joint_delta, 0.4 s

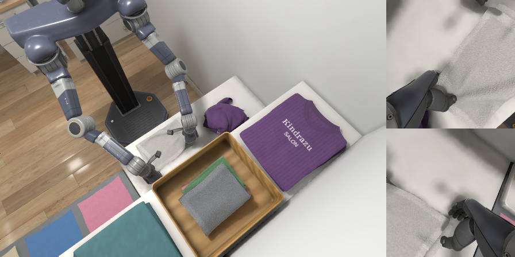R joints 7 66 -63 26 63 -70 14, 623 -106 51, -50 12 -86, 86 10 -49, 55, tips 15 12 124, 21 82 125, 4 82 125, -12 82 122, -28 85 109. L joints 11 53 -47 45 36 -88 8, 546 147 36, -60 13 -79, -77 16 61, 0, tips 17 -41 124, 22 -57 126, 4 -54 125, -12 -49 122, -28 -51 109. Torso joints 600. Base. Camera 959 -88 1286, -30 21 -93, 58 81 0

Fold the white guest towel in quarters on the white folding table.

R561495450629464509568496t500504500i500499500m500499500r500498500l500497500 Lt500482492i498514494m500505498r500500500l500500500 B500500500
